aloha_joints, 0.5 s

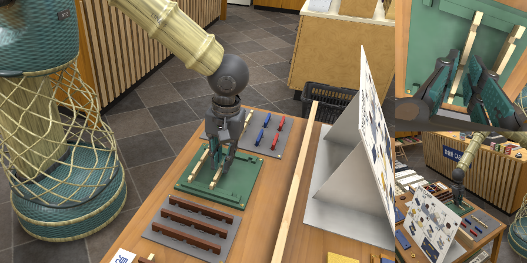R joints 119 22 18 75 -34 -51 104, 902 -333 43, 1 1 -100, -100 2 -1, 18. Torso joints 598. Camera 1062 -937 575, -28 76 -58, 93 36 2
[2.084, 0.380, 0.315, 1.301, -0.595, -0.890, 1.821, 0.16, 0.598]

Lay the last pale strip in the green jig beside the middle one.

[2.102, 0.300, 0.344, 1.320, -0.575, -0.895, 1.900, 0.25, 0.599]
